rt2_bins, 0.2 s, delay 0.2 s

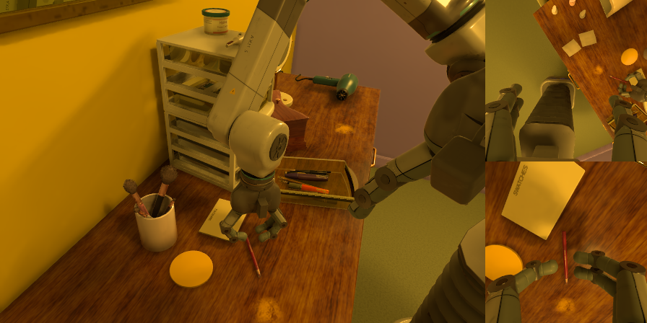R 429 -395 836, 0 0 -100, -96 29 0, 20, tips 0 -20 130, 12 18 131, -12 18 131. L 482 -88 1139, 0 0 -100, 0 -100 0, 126, tips 0 75 145, 12 -74 147, -12 -74 147. Camera 696 -42 1335, -45 -68 -57, -85 53 4

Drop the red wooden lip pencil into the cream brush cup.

0 128 127 118 128 128 128 224 128 127 129 128 128 128 128 128 128 128 128 128 128 128 128 0 128 128 128 128 128 128 128 128 128
